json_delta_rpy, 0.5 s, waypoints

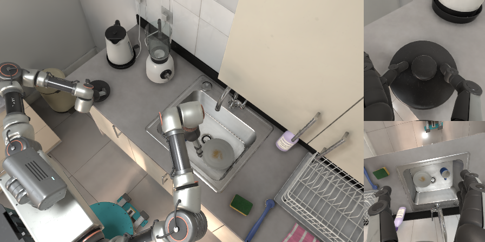R 579 -150 393, 0 0 -100, 0 100 0, 126, tips 0 -75 145, 23 74 147, 0 74 147, -23 74 147. L 507 515 40, 53 55 -65, 73 -69 0, 61, tips 0 40 145, 23 -101 131, 0 -39 146, -23 -103 129. Base. Camera 251 -422 1441, 32 30 -90, 74 -67 4

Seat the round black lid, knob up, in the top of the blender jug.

{"right": {"position": {"x": -0.1, "y": 0.6, "z": 0.3}}, "left": {"position": {"x": 0.3, "y": 0.2, "z": -0.3}, "rotation": {"roll": 0.0, "pitch": 0.1, "yaw": 0.0}, "grip": 0.25, "thumb": {"thumb_x": 0.0, "thumb_y": -7.7, "thumb_z": -0.8}, "index": {"index_x": 0.0, "index_y": -2.5, "index_z": -2.4}, "middle": {"middle_x": 0.0, "middle_y": 12.3, "middle_z": -0.8}, "ring": {"ring_x": 0.0, "ring_y": 0.4, "ring_z": 0.0}}, "base": {"forward": 0.2, "left": 0.0, "turn_left": 0.0}}
